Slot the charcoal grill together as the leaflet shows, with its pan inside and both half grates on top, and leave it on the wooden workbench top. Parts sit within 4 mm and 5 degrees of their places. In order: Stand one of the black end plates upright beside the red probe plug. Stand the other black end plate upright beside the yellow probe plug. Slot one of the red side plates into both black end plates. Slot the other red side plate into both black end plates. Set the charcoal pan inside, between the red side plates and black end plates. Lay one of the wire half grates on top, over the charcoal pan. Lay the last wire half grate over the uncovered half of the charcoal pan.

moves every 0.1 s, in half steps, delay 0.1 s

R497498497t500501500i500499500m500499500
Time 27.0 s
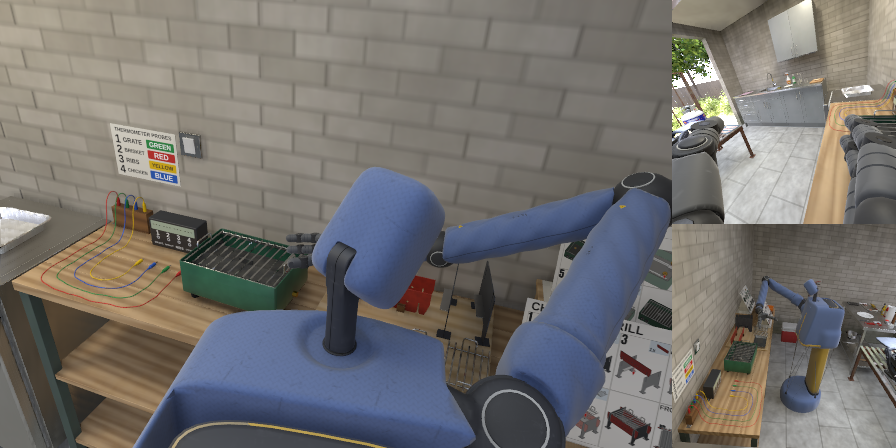C529 R484655491401507488490530595152t500408677i515590678m485590678e653594454

R497496497t500509500i500491500m500491500
R497494497t500512500i500488500m500488500
R497494499t500511499i500489499m500489499
Rt500508499i500490499m500490499
R497496497t500507500i500489500m500489500
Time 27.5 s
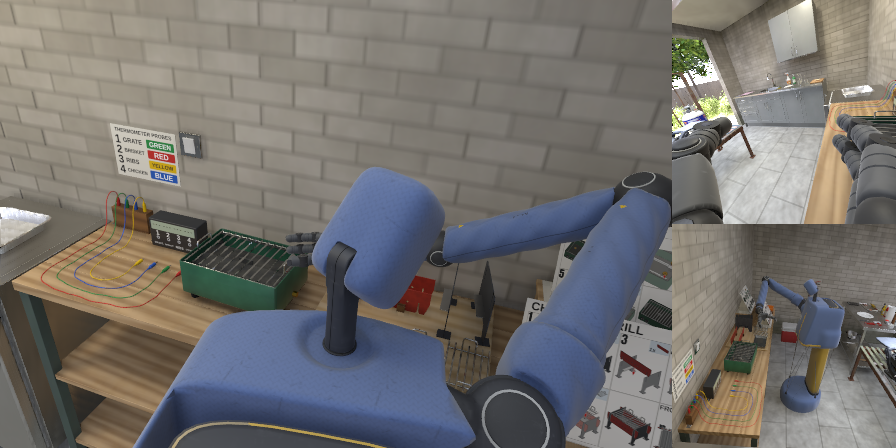C529 R483654491401507488490530595136t500420677i515578678m485578678e653594454

Rt500506500i500488500m500488500
Rt500506500i500488500m500488500
Rt500507500i500488500m500488500
Rt500508500i500488500m500488500
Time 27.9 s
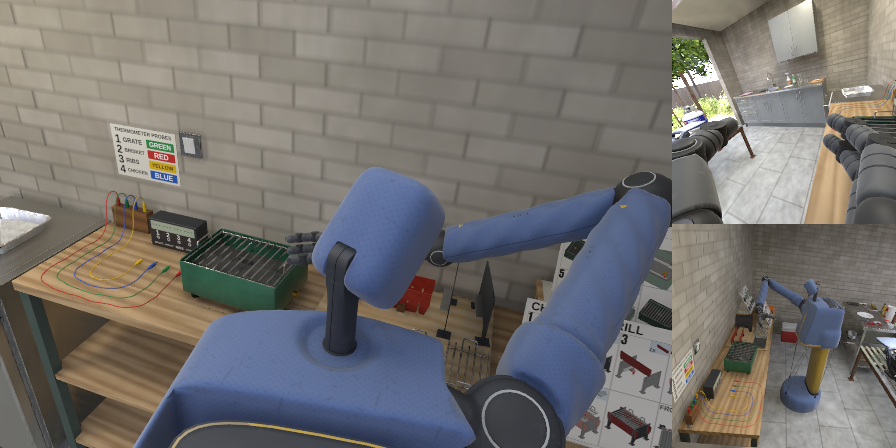C529 R483654491401507488490530595113t500428677i515564678m485564678e653594454

R496498495t500508500i500488500m500488500
Rt500509500i500488500m500488500
Rt500509500i500488500m500488500
Rt500510500i500488500m500488500
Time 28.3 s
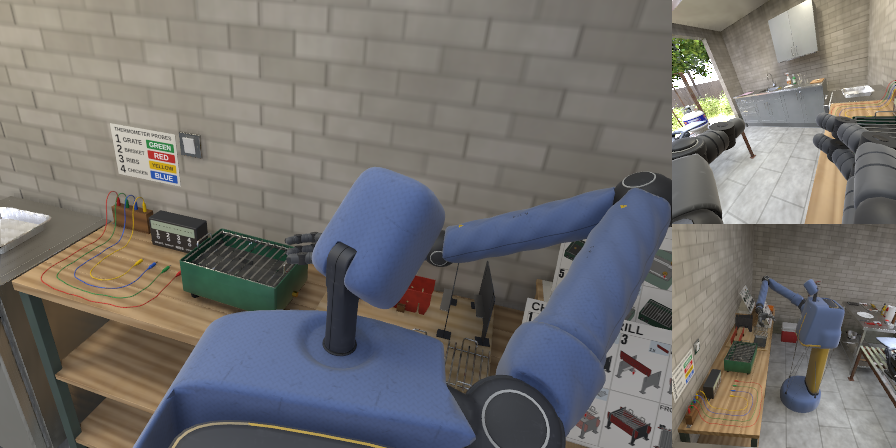C529 R483654490401507488490530595090t500438677i515550678m485550678e653594454

Rt500510500i500488500m500488500
Rt500510500i500488500m500488500
Rt500512500i500488500m500488500
R497494499t500512500i500488500m500488500
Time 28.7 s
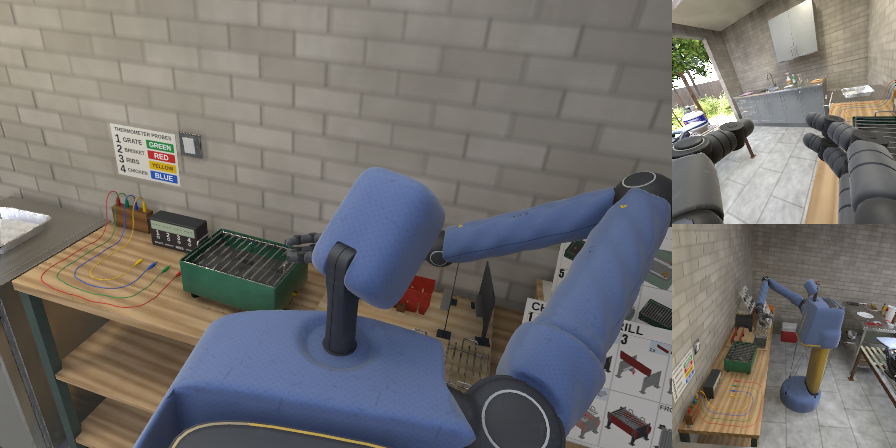C529 R483654490401507488490530595063t500450677i515536678m485536678e653594454

R497484499t500512500i500489500m500489500e502490499
R497472497t500512500i500495500m500495500e502476499
R495464498t500512500i500496500m500496500e503468501
R497456497t500513500e504464498
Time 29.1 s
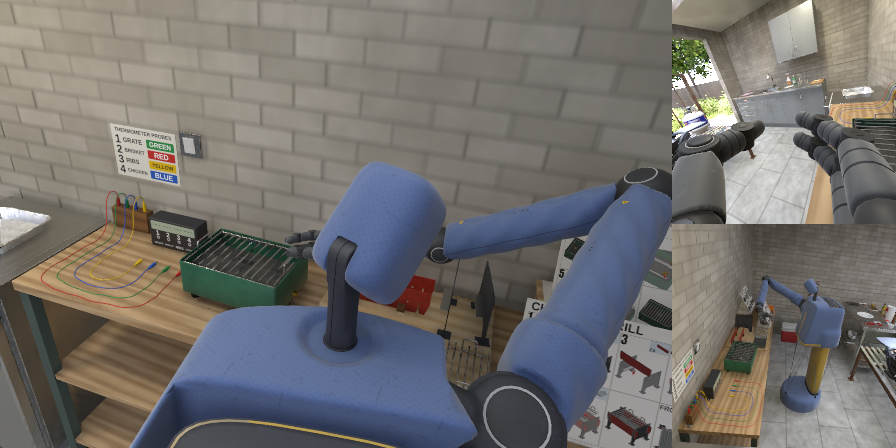C529 R483650491401507488490530595036t500465677i515523678m485523678e653590453

R497446499t500503499i500495499m500495499e507460495
R497448497t500509496i500490497m500490497e507460495
R497456497t500503500i500499500m500499500e504464498
R497464499t500509498i500497499m500497499e504468500
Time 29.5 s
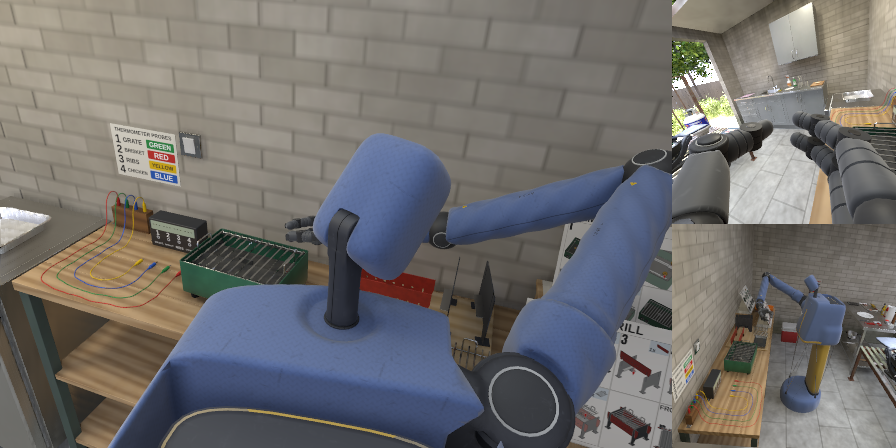C529 R483640490401507488490530595020t500475676i515518677m485518677e653581453

R497462499t500512497i500494498m500494498e504466500
R497454497t500498501i500504501m500504501e505462498
R497456497e504462498
R497458497t500492503e504464498
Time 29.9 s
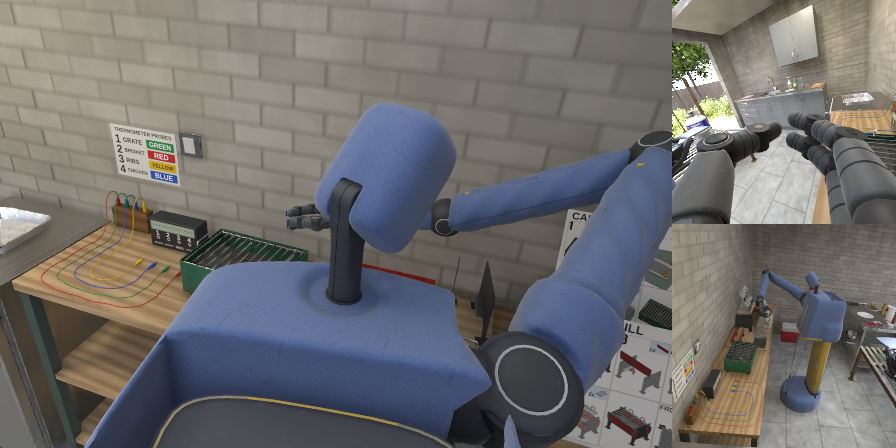C529 R483631491401507488490530595006t500485673i515514676m485514676e653572453

R497460497e504466498
R497462499e504468498
R497464499e504470500
R497458497e506466499
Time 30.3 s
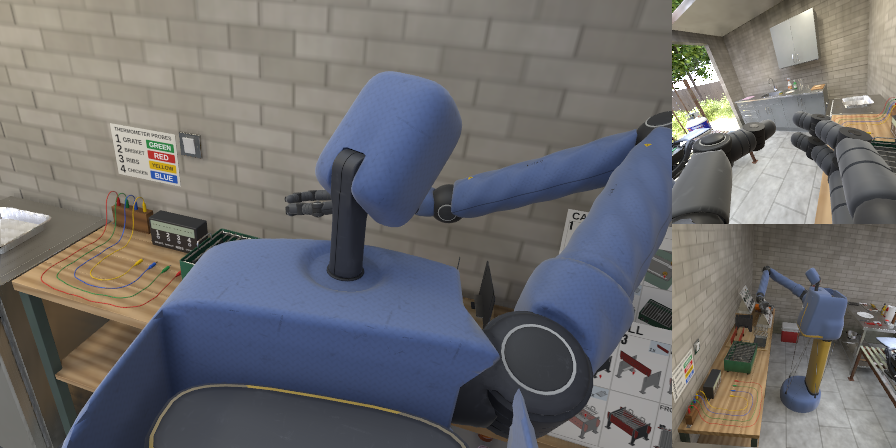C529 R483623491401507488490530595020t500478676i515521678m485521678e653563453

R497454497e505462498
R497458497e504464498
R497462497e504466498
R497462497e504468500
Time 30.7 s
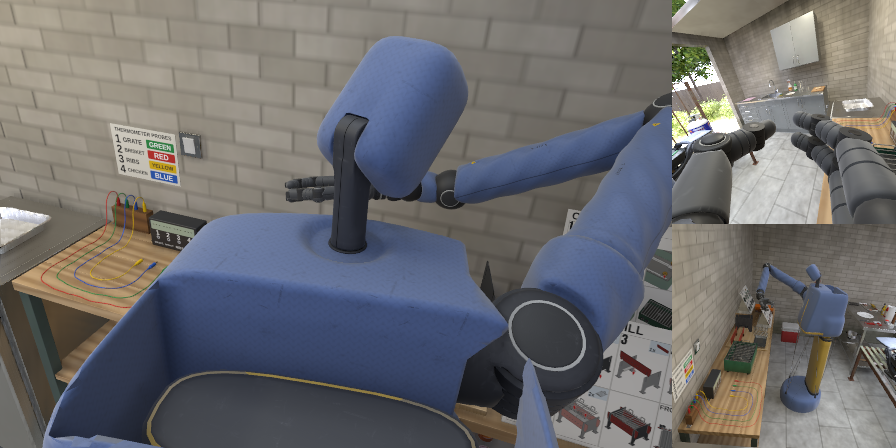C529 R483614490401507488490530595020t500478676i515521678m485521678e653554453

R497460497e504466500
R497462499e503466501
R497472497e503472503
R497482497e504484500
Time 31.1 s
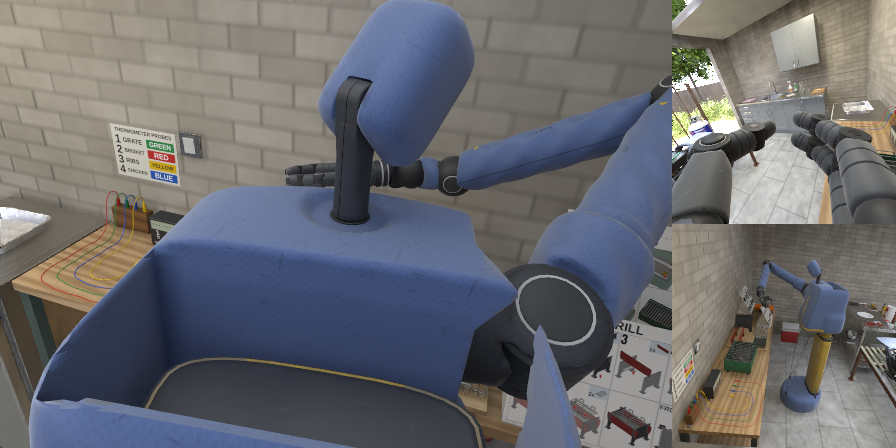C529 R483606491401507488490530595020t500478676i515521678m485521678e653546453

hold
hold
hold
hold
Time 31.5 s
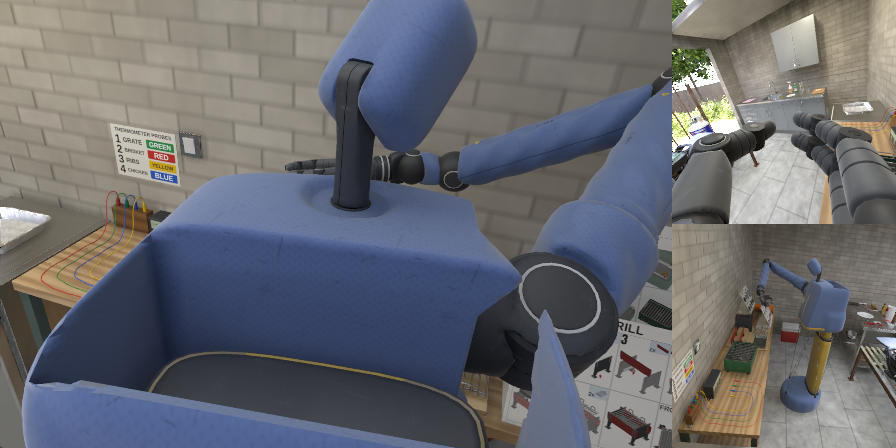C529 R483604491401507488490530595020t500478676i515521678m485521678e653543454

hold
B500502500
B500507498
B500513497
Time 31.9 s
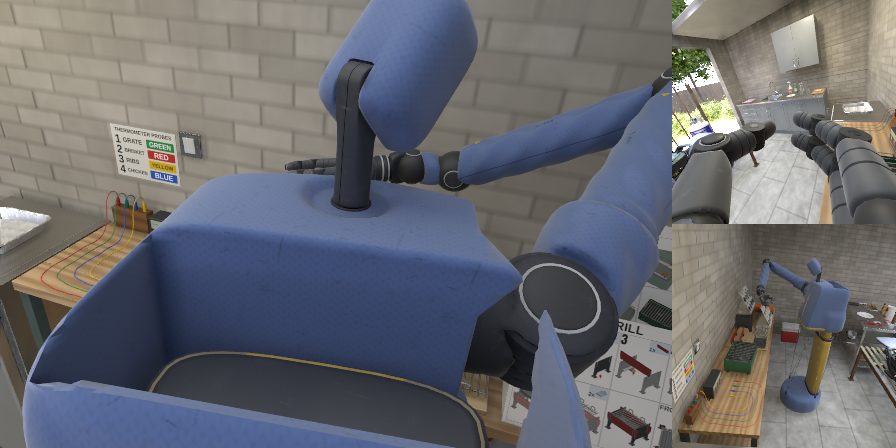C529 R483604491401507488490530595020t500478676i515521678m485521678e653543454

B500519496
B500525494
B501531493
B501537492
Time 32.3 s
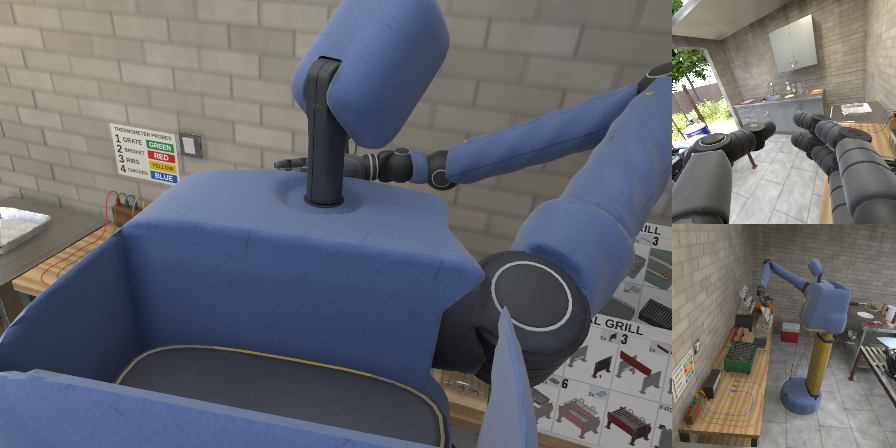C529 R475604492401507489492530595020t500478676i515521678m485521678e646543453

B500542490
B501547489
B501552489
B501556488
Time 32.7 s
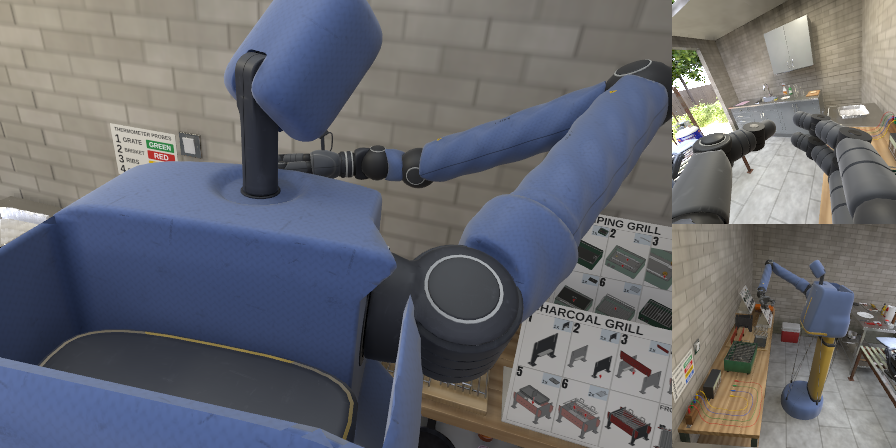C529 R461604497401507492495530595020t500478676i515521678m485521678e631543453

B501560486
B501563485
B501566485
B501569485
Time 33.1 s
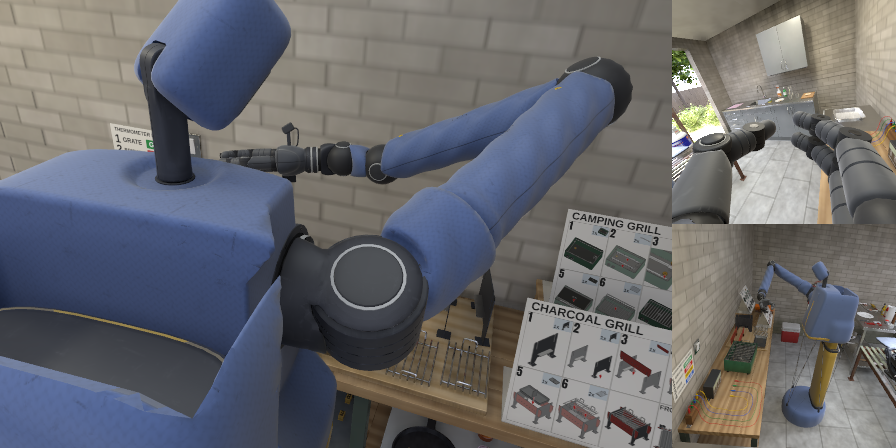C529 R441604504400507497499530595020t500478676i515521678m485521678e610543452

B501570484
B502571484
B502573484
B501573484
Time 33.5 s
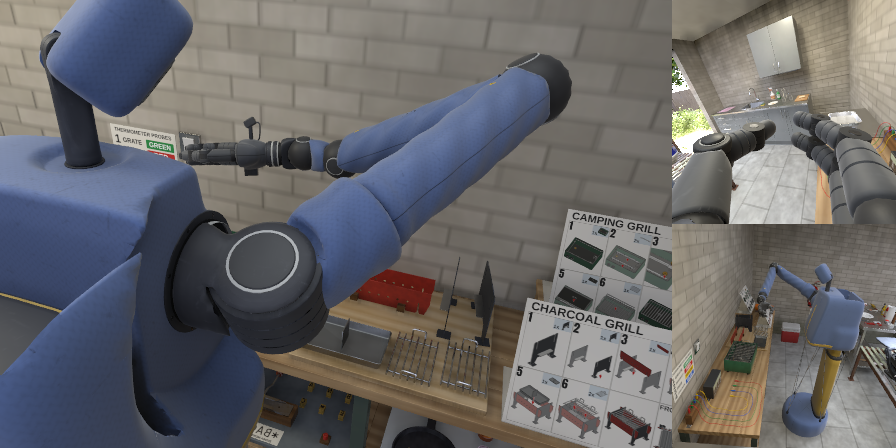C529 R418604512400507501503530595020t500478676i515521678m485521678e585543453

B501572484
B502572484
B502571484
B501568484
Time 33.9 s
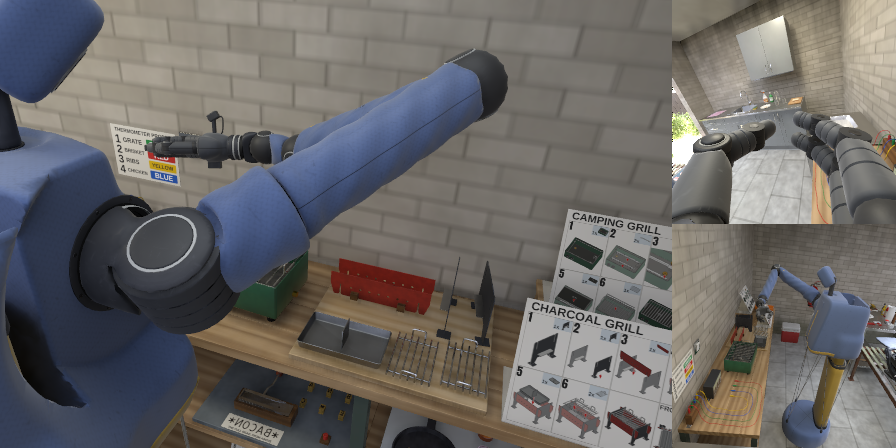C529 R395604523400507506508530595020t500478676i515521678m485521678e558543454

B501566485
B501563486
B501559486
B501556487
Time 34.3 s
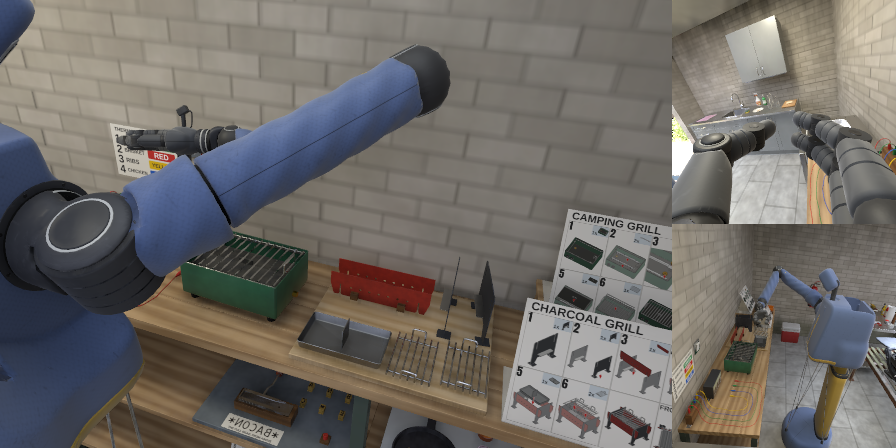C529 R375604533401507511512530595020t500478676i515521678m485521678e535543457

B501552489
B501546490
B501541490
B501537492
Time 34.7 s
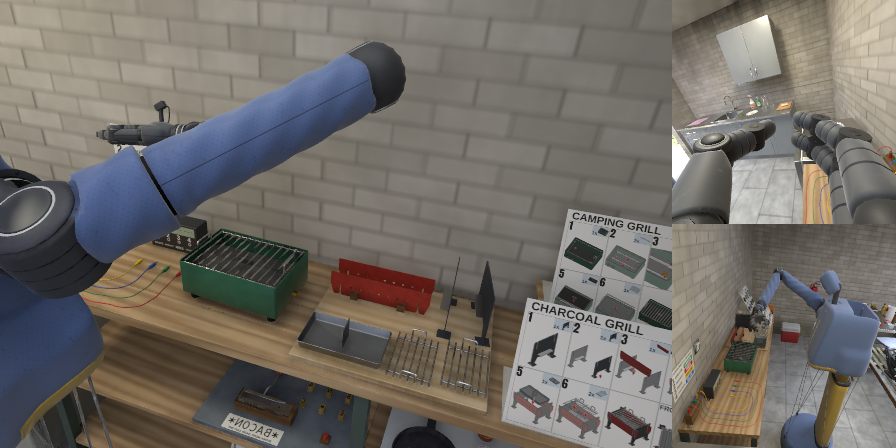C529 R360604541401507514516530594020t500478676i515521678m485521678e516543460

B500531493
B500525494
B500519496
B500512497
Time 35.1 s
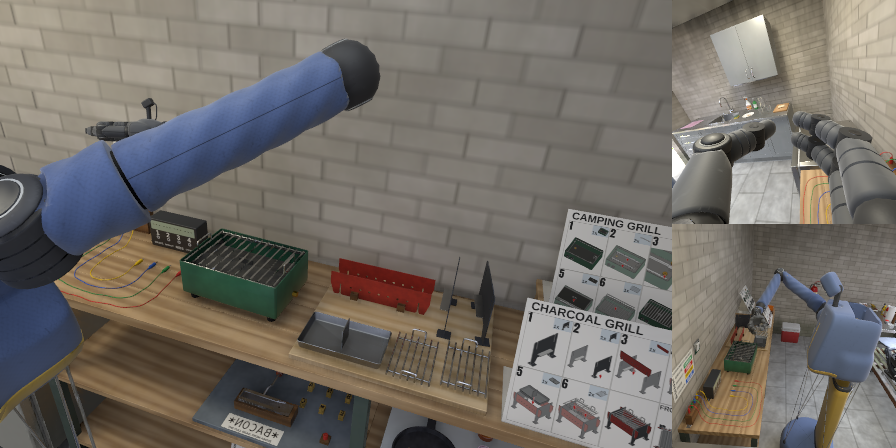C529 R351604546402507516518530594020t500478676i515521678m485521678e505543462

B500506499
hold
hold
hold
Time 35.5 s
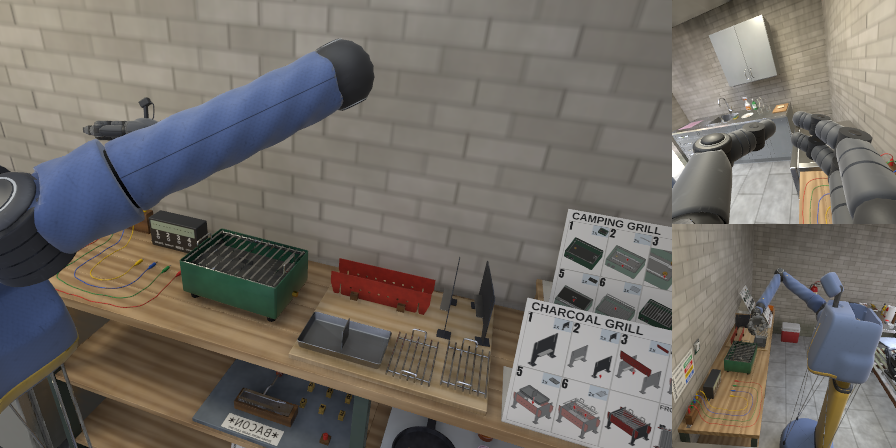C529 R350604547402507517518530594020t500478676i515521678m485521678e502543463

hold
hold
hold
hold
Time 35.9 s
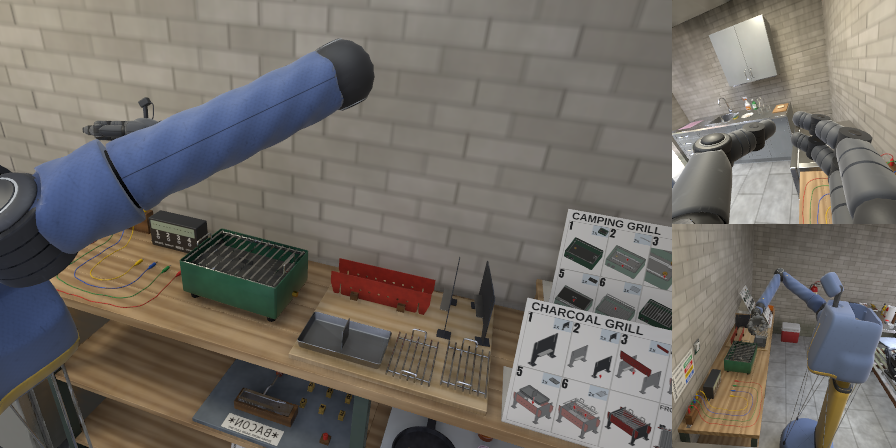C529 R350604547402507516518530594020t500478676i515521678m485521678e502543463

hold
R512504501495504498500
R529510507488508497500e528524466
R554516513479514496500e544538446
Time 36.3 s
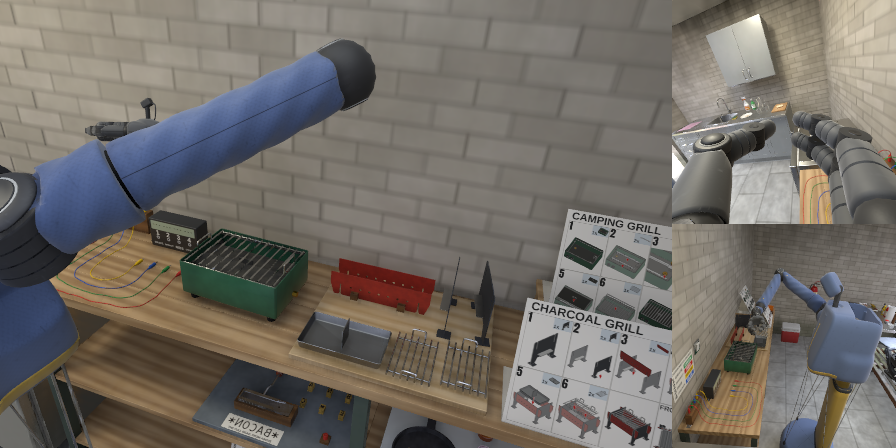C529 R352605548402508518520533592020t500478676i515521678m485521678e503543462

R578522518470520496500
R597528521463524496500
R606532523459528496500e545520410
R613534524457532497500e554556400
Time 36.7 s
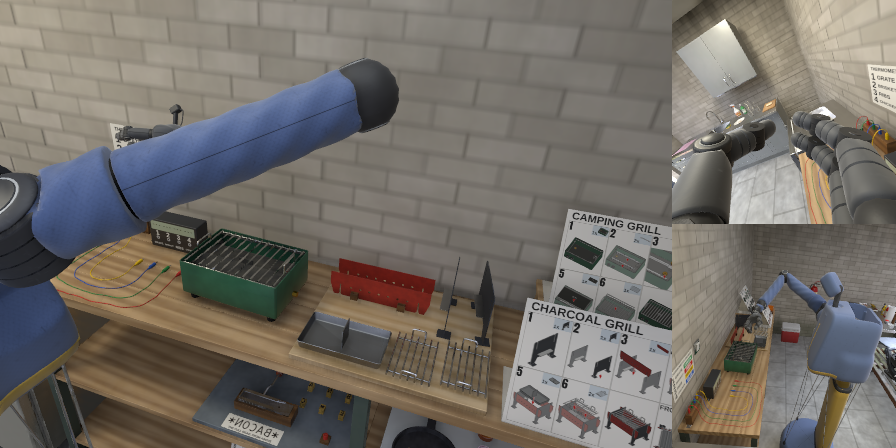C529 R371611552406516530534553578021t500478676i515521678m485521678e512548448

R617534523456534500500e550558399
R620534519457534502500
R617530518460536503500e528534415
R615530517460536504500e525536419
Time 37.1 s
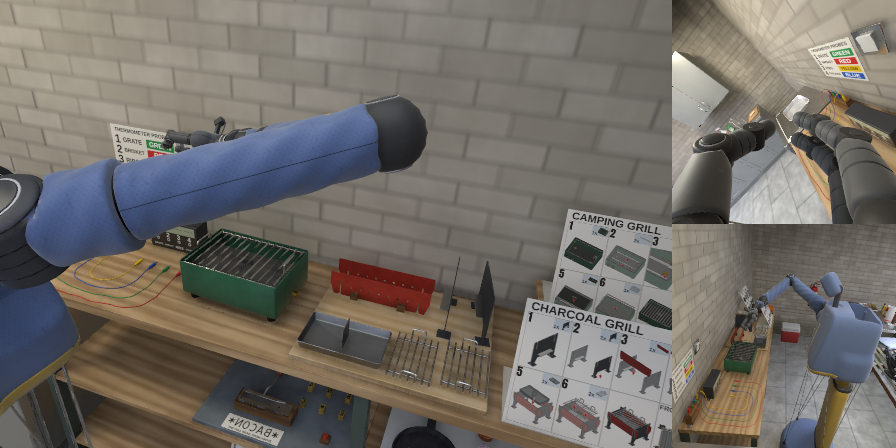C529 R398619557415527546548575546021t500478676i515521678m485521678e521558428

R616530514459536507500e517522429
R617530512460538509500e511512436
R616530510462540508500e510512439
R615530508463540510500e508510444
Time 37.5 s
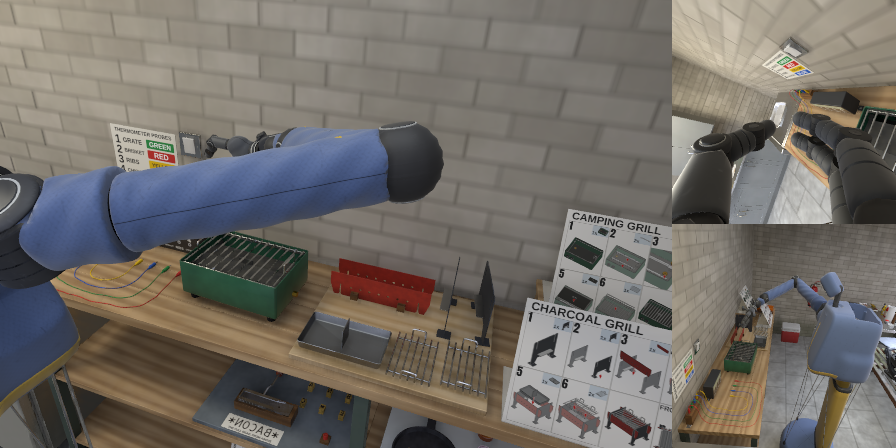C529 R425627561428537558550586507021t500478676i515521678m485521678e525563412

R616528505466540513500e504508450
R615526504466540513500
R615526502467540515500
R614526500468540516500
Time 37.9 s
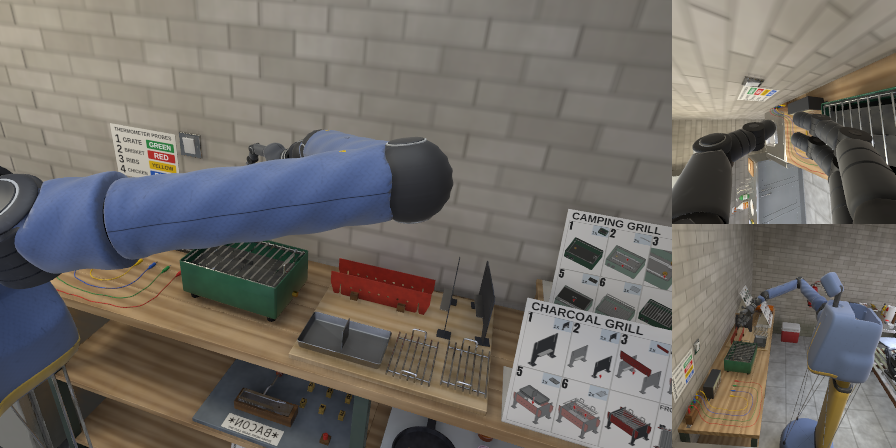C529 R452634562442547567537588470021t500478676i515521678m485521678e526565401

R615528497470542516500e505528463
R611526494470542516500
R610528493471544517500
R610524493473544518500
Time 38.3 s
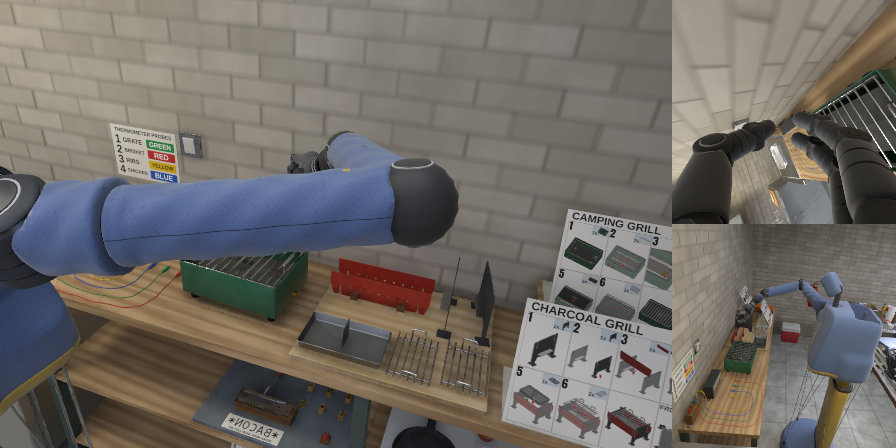C529 R479641561456555571510581443021t500478676i515521678m485521678e527570393

R612526490473544518500e501508487
R608526487476544519500e500502489
R607524485476544519500e500502491
R606524484476546519500e500502496
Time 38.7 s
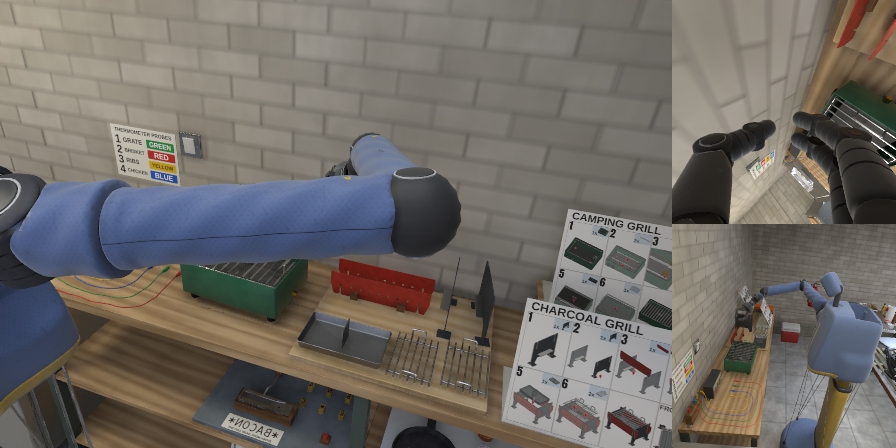C529 R504648558470563571476568430021t500478676i515521678m485521678e528572389

R606526482478546520500e500502500
R605526480480546520500
R606524477480546520500
R603524476480546520500
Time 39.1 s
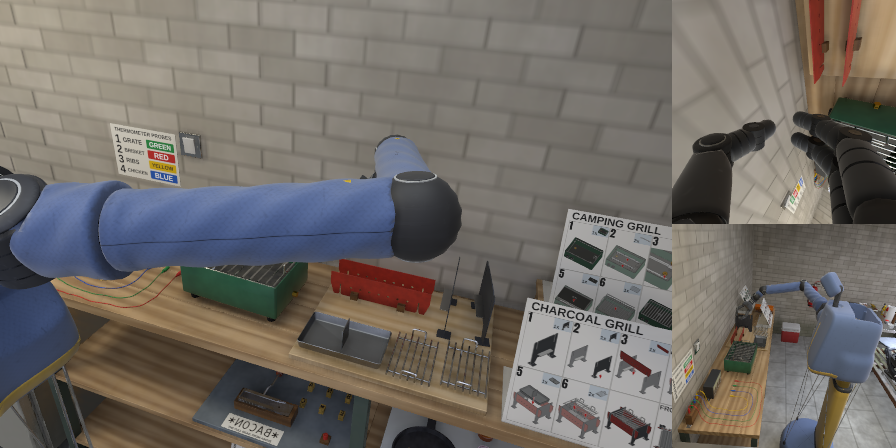C529 R529654554483571569443550435021t500478676i515521678m485521678e528572387

R601524475481548521500
R598524474483548521500e501498522
R597524472483548521500
R596522471483548521500
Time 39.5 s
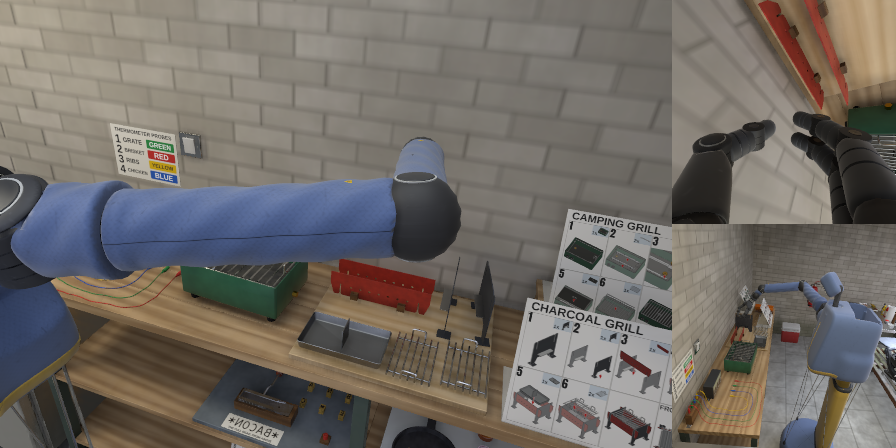C529 R552661548493578562416529455021t500478676i515521678m485521678e528573389

R595524469484548518500
R594522469484548518500e500500535
R591522468485548520500e500500544
R588522467487548519500e500504544
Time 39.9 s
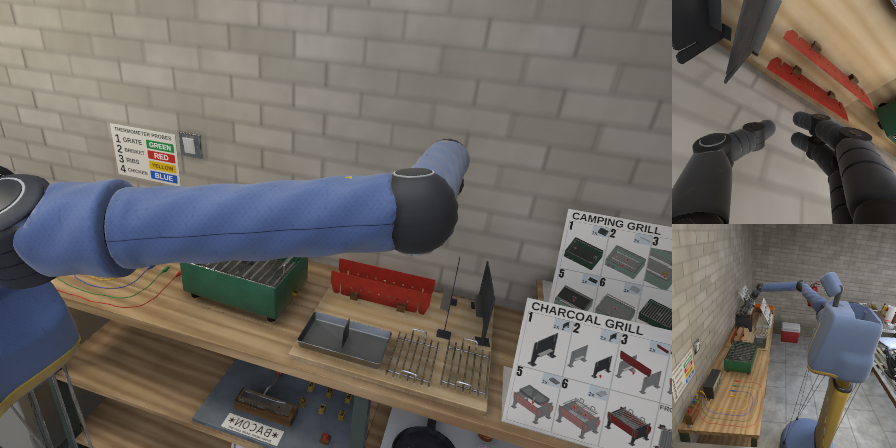C529 R575667540501584554401510486021t500478676i515521678m485521678e528574394

R583522465488548516500e500508550
R571516468489542516500e500508548
R557512475492534512500
R537508484492524508500
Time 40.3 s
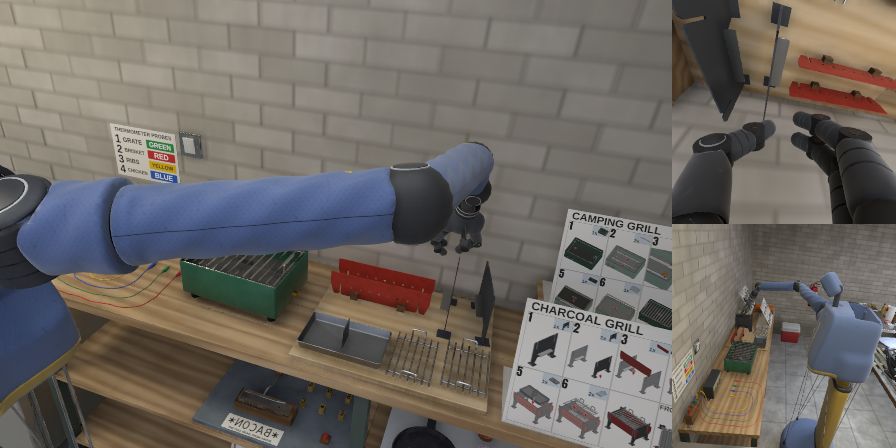C529 R593673533505589546402496519021t500478676i515521678m485521678e528574401

R520502491495514504500
R507498495498508501500
R501498497
R499496498
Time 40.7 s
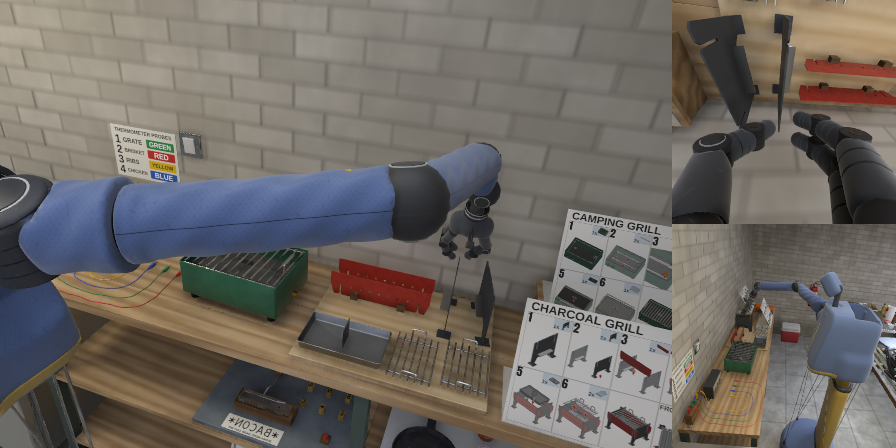C529 R598674531506590543405493529021t500478676i515521678m485521678e528575405

R497496499
hold
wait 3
R495494498
hold
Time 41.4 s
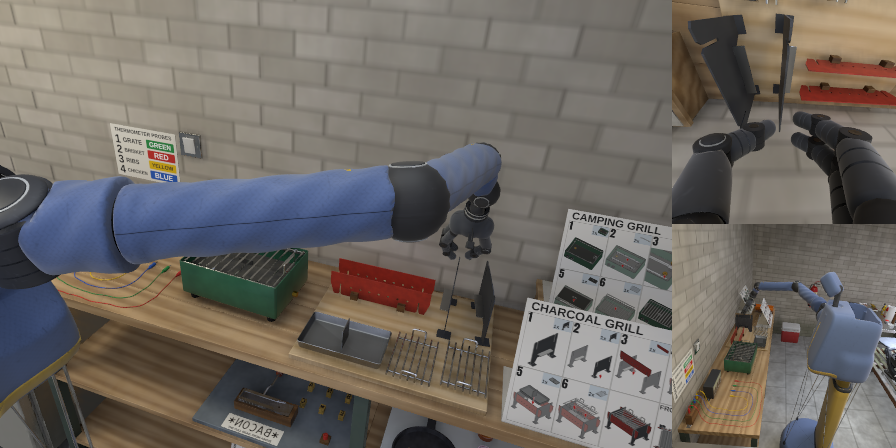C529 R598674531507590543405493529021t500478676i515521678m485521678e528575405

R496494500
hold
hold
R497512497
R495532493
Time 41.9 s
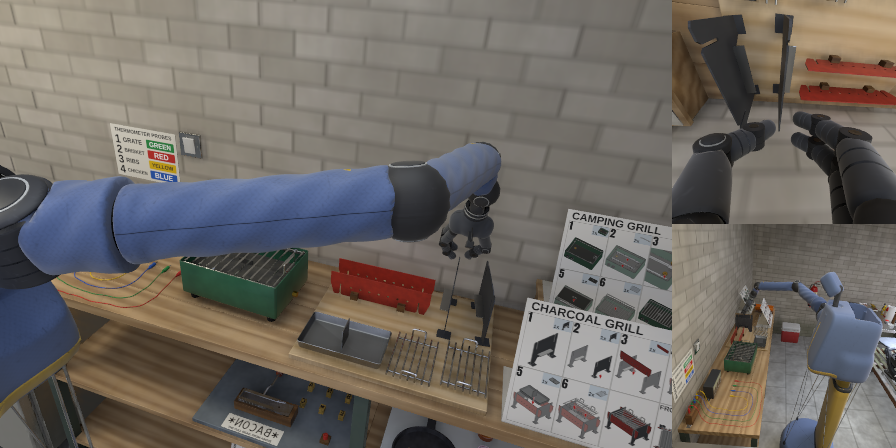C529 R598674531507590543405493529021t500478676i515521678m485521678e528575405

R491554491499502498500
R491564489t500504500i500496500m500496500
R491560491499502498500i500495500m500495500e501528513
R493544494t500505500e500520515
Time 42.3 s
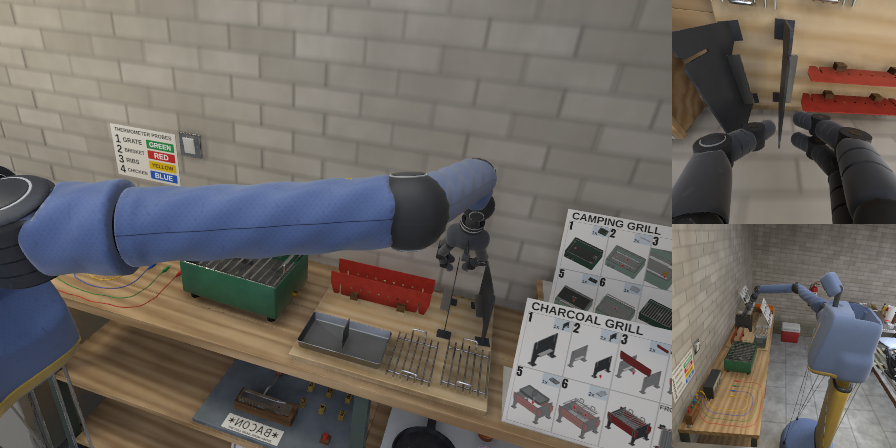C529 R597685529508591542405494530020t500478676i515520678m485520678e528580405

R495530498t500505500i500495500m500495500e500518515
R496522500t500504500i500495500m500495500e500516515
R497512499t500505500i500495500m500495500
Rt500505500i500495500m500495500
